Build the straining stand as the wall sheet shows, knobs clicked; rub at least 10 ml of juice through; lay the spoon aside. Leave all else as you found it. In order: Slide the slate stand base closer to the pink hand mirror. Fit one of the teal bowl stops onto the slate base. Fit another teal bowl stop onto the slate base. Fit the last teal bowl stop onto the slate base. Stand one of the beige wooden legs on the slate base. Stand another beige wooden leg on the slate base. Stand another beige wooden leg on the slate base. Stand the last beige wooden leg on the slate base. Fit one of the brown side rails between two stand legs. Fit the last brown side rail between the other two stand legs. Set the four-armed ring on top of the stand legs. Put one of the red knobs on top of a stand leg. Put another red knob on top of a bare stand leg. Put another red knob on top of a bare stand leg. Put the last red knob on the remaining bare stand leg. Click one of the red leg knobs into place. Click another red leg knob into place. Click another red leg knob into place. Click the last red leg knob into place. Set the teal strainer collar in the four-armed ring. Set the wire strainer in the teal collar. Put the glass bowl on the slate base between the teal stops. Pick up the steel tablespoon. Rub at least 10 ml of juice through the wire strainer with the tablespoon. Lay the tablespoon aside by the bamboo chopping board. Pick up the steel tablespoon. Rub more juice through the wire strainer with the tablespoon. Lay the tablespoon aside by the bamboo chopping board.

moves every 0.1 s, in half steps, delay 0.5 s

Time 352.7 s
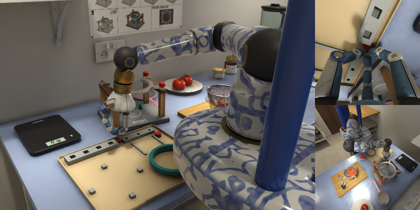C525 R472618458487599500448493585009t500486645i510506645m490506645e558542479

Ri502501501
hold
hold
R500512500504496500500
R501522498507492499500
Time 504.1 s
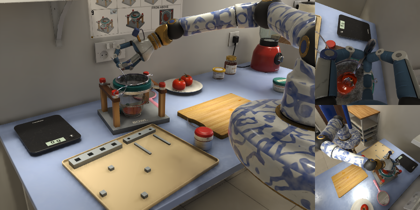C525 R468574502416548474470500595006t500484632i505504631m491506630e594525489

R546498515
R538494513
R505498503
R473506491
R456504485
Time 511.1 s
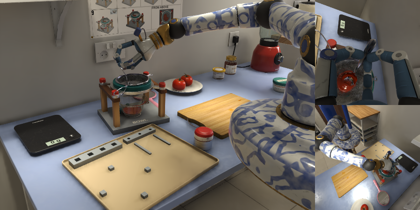C525 R468574501416548474470500595006t500484632i505504631m491506630e594526489

R539494511e535498502
R506500501
R471506490
R455502486
R461498489
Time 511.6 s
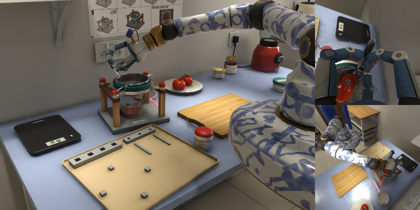C525 R463575500416548474470500595006t500484632i505504631m491505630e590527489

R495498497
R529502508
R545498514
R538494513
R505498503
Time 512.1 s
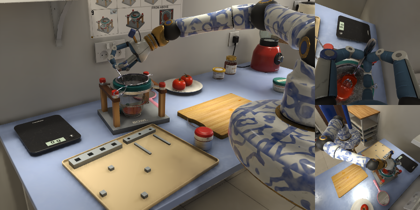C525 R463575500416548473470500595006t500484632i505504631m491505630e589527489

R471506490
R456504485
R462496487
R495498497
R527502509
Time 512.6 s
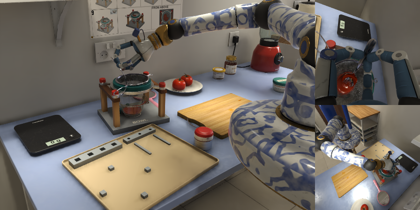C525 R468574502416548474470500595006t500484632i505504631m491506630e594526489

R544498515
R539494511
R506498501
R472504493e478512500
R455504486
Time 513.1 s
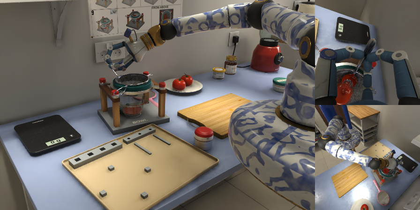C525 R461575499416548473470500595006t500484632i505504631m491505630e588526489

R462498487
R495498497
R529502510
R544498515
R539494511
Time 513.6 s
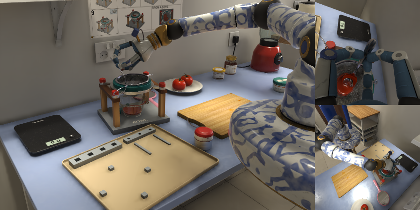C525 R465574501416548473470500595006t500484632i505504631m491506630e592527489

R506498501
R473506491
R455504486
R460496486
R493498496
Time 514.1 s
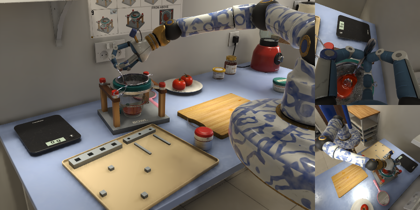C525 R466574501416548474470500595006t500484632i505504631m491506630e593527489

R529502510
R546498515
R539494511
R505498503
R472506493
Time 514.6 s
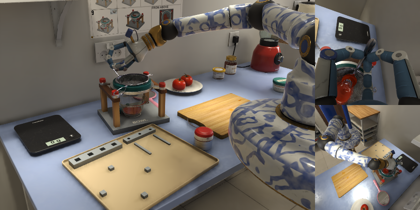C525 R461574499416548473470500595006t500484632i505504631m491505630e588526489

R456504485
R460496486
R495498497
R529502510
R545498514e541506503
